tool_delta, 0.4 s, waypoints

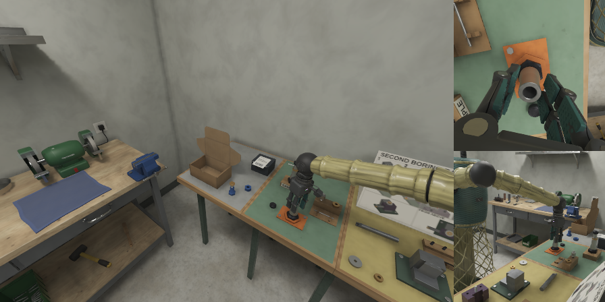R 315 636 572, 0 100 0, -90 0 -44, 40. Camera 724, 0 52 85, 100 0 0

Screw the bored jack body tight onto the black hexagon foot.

R500500500500500500460
